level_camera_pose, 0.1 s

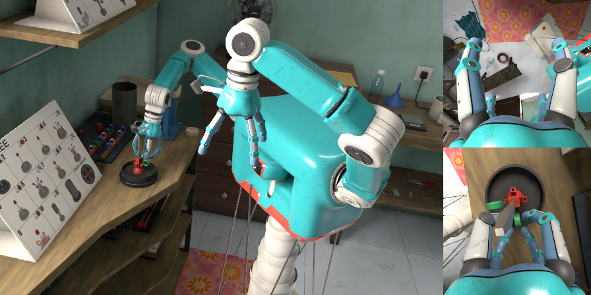R -185 786 1279, -14 97 -22, -21 19 96, 25, tips 0 -20 123, 20 0 123, 0 19 123, -18 0 123. L 70 419 759, 0 100 0, -52 0 86, 126, tips 0 73 123, 73 0 123, 0 -73 123, -73 0 123. Base. Camera 1679, 5 49 87, 99 -10 0
R454696570486597478479519596025t500500500i500500500m500500500r500500500 L517605440500600500448500586126t500500500i500500500m500500500r500500500 B500500500

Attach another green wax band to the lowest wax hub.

R454696570486597478479519596028t500498500i501500500m500502500r498500500
